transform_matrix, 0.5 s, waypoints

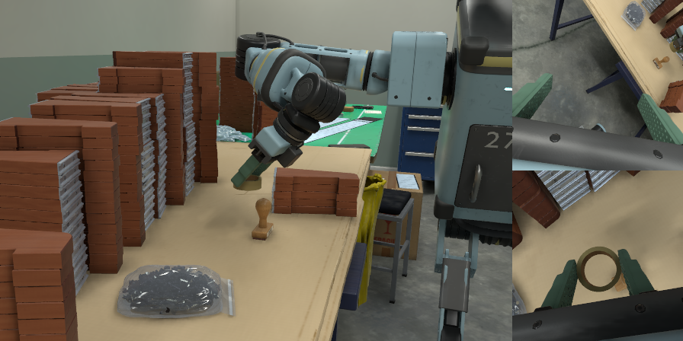R 318 -540 128, -14 -64 -75, -97 23 -1, 52. L 394 61 302, 31 -67 -67, -72 -63 29, 110. Camera 1233 -273 373, -94 -25 -24, -27 96 2
right matrix: -0.178 -0.974 -0.138 0.318 -0.732 0.225 -0.643 -0.540 0.658 -0.013 -0.753 0.128; gripper: 0.052
left matrix: 0.621 -0.720 0.310 0.394 -0.394 -0.629 -0.670 0.061 0.678 0.294 -0.674 0.302; gripper: 0.110

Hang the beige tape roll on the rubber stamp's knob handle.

right matrix: -0.177 -0.974 -0.140 0.276 -0.740 0.225 -0.634 -0.516 0.649 -0.008 -0.761 0.115; gripper: 0.047
left matrix: 0.620 -0.720 0.312 0.393 -0.393 -0.629 -0.671 0.061 0.679 0.293 -0.673 0.303
